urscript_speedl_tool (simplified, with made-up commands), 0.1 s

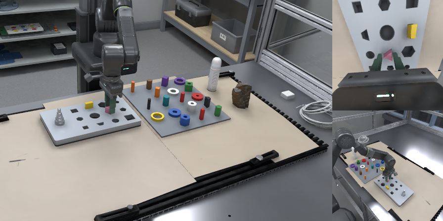R -130 847 1306, 0 100 0, -50 0 87, 33. Base. Camera 1732, 6 54 84, 99 -10 0

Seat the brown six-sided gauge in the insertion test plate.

speedl(in_tool([-0.079, 0.047, -0.081, 0.00, 0.00, -0.26]), a=5)
rq_move(168)
set_base([0.000, 0.000, 0.00])
